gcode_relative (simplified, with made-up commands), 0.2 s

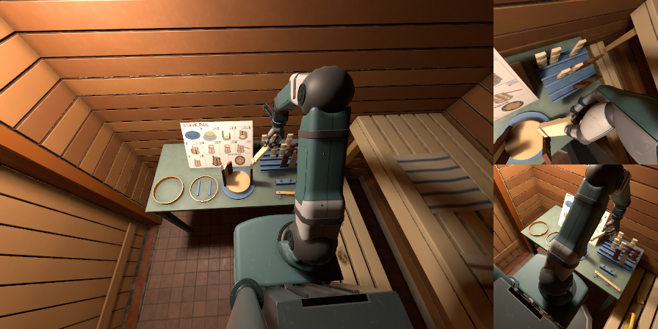R 534 25 1077, -30 57 -76, 18 -75 -63, 7, tips 15 35 124, 24 57 125, 7 57 125. Base. Head -4 58. Camera 8 169 1744, 53 -4 -85, -7 -100 0

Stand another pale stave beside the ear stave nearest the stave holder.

G91 G1 X1.8 Y9.9 Z-45.8 A0.6 B-0.9 C6.3 S0.0
